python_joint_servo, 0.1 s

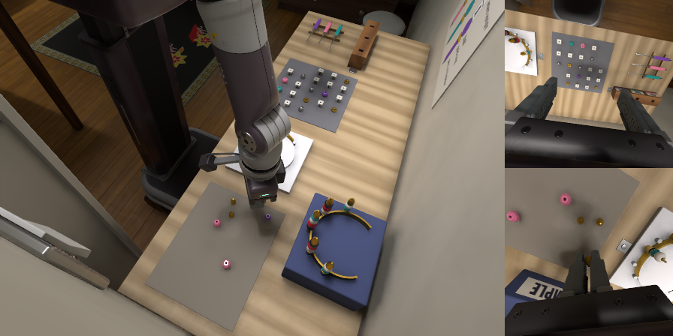R joints 17 37 69 53 -2 21 -53, 412 -302 838, 0 -1 -100, -60 80 -1, 11. L joints -10 24 2 135 1 20 10, 345 136 1062, 0 0 -100, 0 100 0, 94. Torso joints 831. Base. Camera 518 -566 1398, -22 49 -84, 90 44 3
right.servo_j([0.304, 0.646, 1.212, 0.919, -0.033, 0.359, -0.918])
right.gripper.move(0.011)
left.servo_j([-0.179, 0.413, 0.031, 2.349, 0.011, 0.351, 0.167])
left.gripper.move(0.094)
torso.move(0.831)
base.move(0.000, 0.000, 0.000)

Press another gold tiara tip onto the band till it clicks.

right.servo_j([0.215, 0.459, 1.308, 1.076, -0.002, 0.301, -0.779])
right.gripper.move(0.000)
left.servo_j([-0.178, 0.412, 0.031, 2.349, 0.013, 0.350, 0.165])
